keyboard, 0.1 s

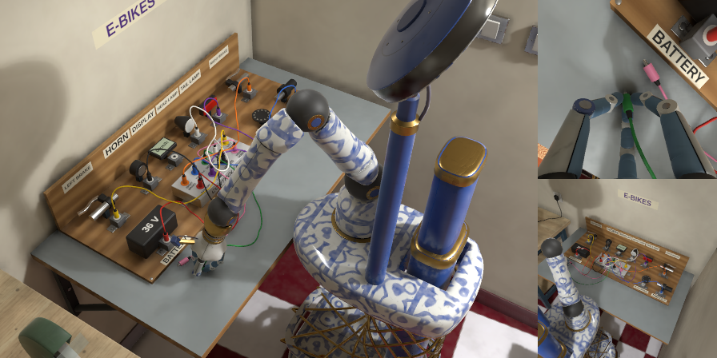R -200 1365 984, -30 95 3, 36 9 93, 12, tips 0 -15 147, 12 7 147, -12 7 147. Base. Camera 1387, -1 72 69, 100 1 0

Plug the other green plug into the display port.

> s1 x12 thumb 0 4 -2 index -5 -3 -3 middle 4 -3 -3
